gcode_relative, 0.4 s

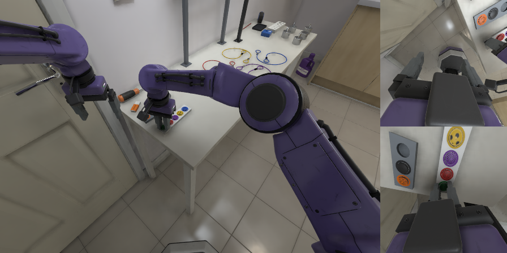R 561 65 24, 0 0 -100, -34 -94 0, 20. L 521 244 139, 0 0 -100, 0 -100 0, 94. Camera 127 -5 525, 64 -5 -77, -7 -100 0

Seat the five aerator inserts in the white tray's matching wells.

T1 G91 G1 X0.1 Y-0.4 Z0.5 A0.0 B0.0 C0.0 S30.8
